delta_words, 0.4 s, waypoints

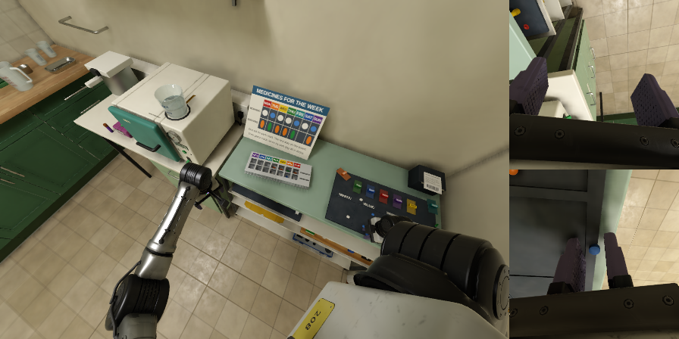R 513 807 132, 0 100 0, -18 0 -98, 24. L -180 638 245, 0 100 0, -74 0 -67, 94. Base. Camera 1714, 0 87 50, 100 0 0

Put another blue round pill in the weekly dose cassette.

R down 4 close 17 L right 0
